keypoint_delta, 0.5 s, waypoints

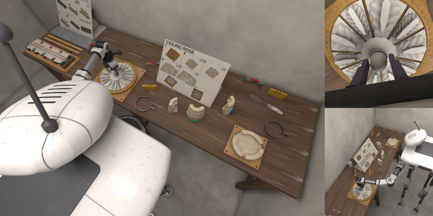R -402 884 753, 0 100 0, 70 0 -71, 45. Base. Camera 965, -7 89 45, 100 7 0

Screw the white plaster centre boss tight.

R500500500484500432516500568 B500500500
